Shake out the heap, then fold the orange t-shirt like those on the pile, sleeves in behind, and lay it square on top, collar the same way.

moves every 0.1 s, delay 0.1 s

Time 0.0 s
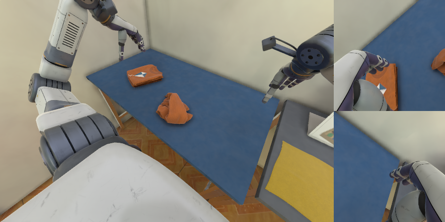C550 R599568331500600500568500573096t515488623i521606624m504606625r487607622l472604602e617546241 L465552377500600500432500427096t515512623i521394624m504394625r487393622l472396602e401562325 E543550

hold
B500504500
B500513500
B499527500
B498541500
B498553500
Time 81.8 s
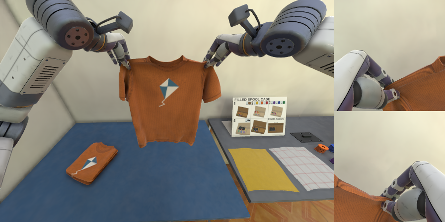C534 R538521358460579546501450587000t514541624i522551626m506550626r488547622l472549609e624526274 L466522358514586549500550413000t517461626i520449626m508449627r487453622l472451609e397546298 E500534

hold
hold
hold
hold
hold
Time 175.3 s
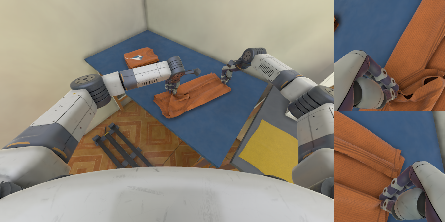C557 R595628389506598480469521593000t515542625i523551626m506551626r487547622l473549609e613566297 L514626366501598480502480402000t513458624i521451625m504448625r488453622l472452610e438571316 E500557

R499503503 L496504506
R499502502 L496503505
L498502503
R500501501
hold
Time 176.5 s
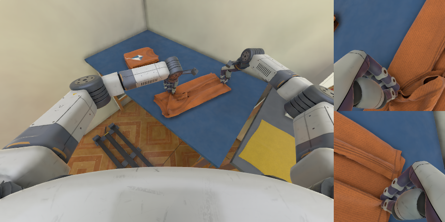C557 R594629390506598480469521593000t514542624i521552626m504552625r487549622l472551610e611566298 L512628368501598480502480402000t514458624i523450625m504448625r488451622l472449610e438571315 E500557

Rt501484501i500512499m500512500 Lt502516501i499485499m500488500l501490499
Rt500490501i500508499m500506500r501506499l501505499 Lt500511501i500491500m500494500r500496499
Rt500497500i500502500 Lt500504501i500495501
Rm500500501 Lt500500501i500500501m500501501l500499500
Rt500501500 Lt500499500
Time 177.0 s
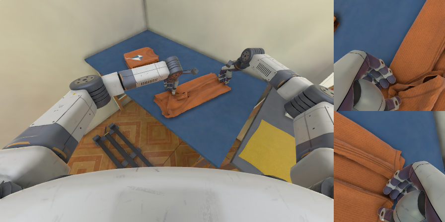C557 R594629390506598480469521593023t515528624i521566625m504565625r488565622l472566609e611566298 L512628368501598480502480402023t515473624i521434625m504434625r487435622l472433609e438571316 E500557

hold
hold
R500499500 L501499500
hold
L500499500
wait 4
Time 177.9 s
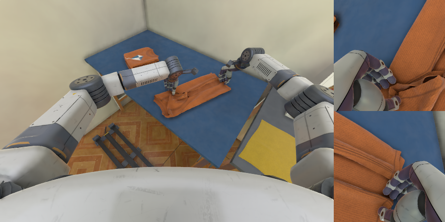C557 R594629390506598480469521593021t515529624i521565625m504565626r488565622l472567609e611566298 L512627368501598480502480402021t515472624i521435626m504436626r487434622l472433609e438571316 E500557

hold
hold
hold
L501500499
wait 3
R500493501502500500500 L499493502501500500500e498493502
R499485503504500501500 L498486503503500500500
R499477503505501502500 L497479505505500500500
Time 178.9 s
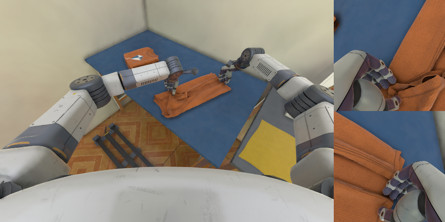C557 R594628390506598481469520593021t515529624i521565625m504565626r488565622l472567609e612566297 L512627368501598480502480402021t515472624i521435626m504436626r487434622l472433609e437571316 E500557

R499475501506501502500 L496477504506501500500
R499472498507503502500 L494473507507502500500
R498470494507505502500 L492472508508503500500
R496471491507506502500 L491473508508504500500
R495473488507506502500 L490476508507505500500
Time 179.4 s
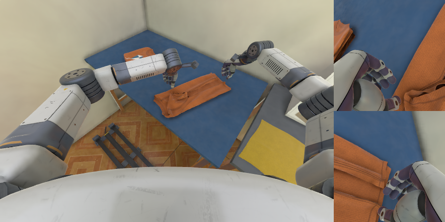C557 R593616391503600491472509596021t515529624i521565625m504565626r488565622l472567609e618563292 L510615372500600491500491400021t515472624i521435626m504436626r487434622l472433609e433565317 E500557

R495479487506506502500 L491481508505504500500
R496483488504505502500e513491485 L493484507505503500500e489491500
R498491493 L496491504e493492500
hold
R500500500500500500500 L499500501
